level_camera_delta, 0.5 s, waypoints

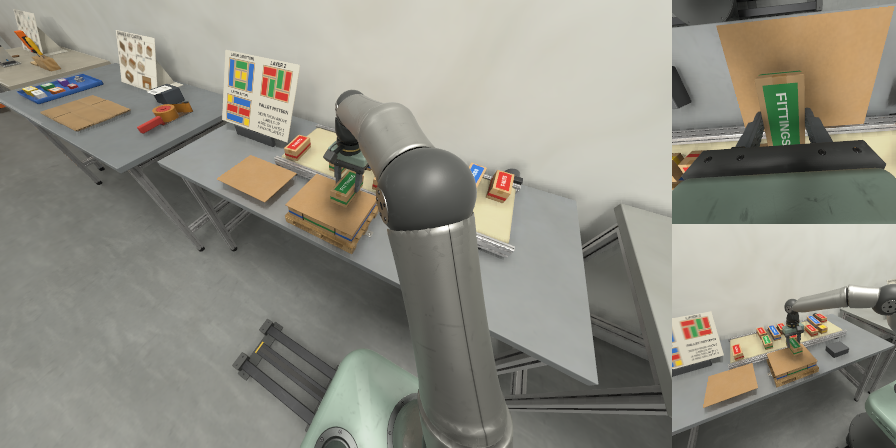R 36 456 529, 0 100 -1, -86 0 51, 55. Base. Camera 549, 0 78 63, 100 0 0

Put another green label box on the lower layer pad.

R493507500501501499492
